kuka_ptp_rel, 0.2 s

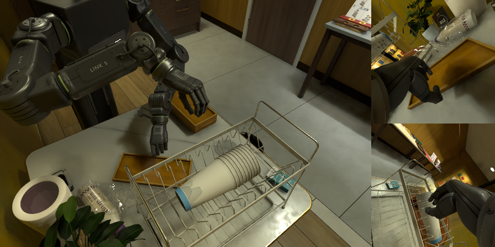R joints 86 47 -75 107 42 -72 46, 620 -174 1097, 37 -15 -92, 91 24 33, 14, tips 13 26 105, 18 52 106, 3 52 105, -11 53 102, -23 55 91. L joints 43 9 -78 87 27 -40 22, 454 -171 789, 13 -22 -97, -50 83 -26, 19, tips 14 -18 90, 14 -61 92, 5 -37 62, -8 -34 55, -18 -33 50. Torso joints 716. Base. Camera 837 -573 1509, -37 59 -71, 85 53 0

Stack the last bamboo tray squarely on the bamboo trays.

R: PTP_REL {A1 -0.02, A2 0.08, A3 0.01, A4 0.01, A5 0.03, A6 0.07, A7 -0.03}
R: GRIP(13.6)
L: PTP_REL {A1 -0.32, A2 -0.19, A3 0.08, A4 -0.56, A5 -0.06, A6 0.13, A7 0.02}
L: GRIP(19.0)
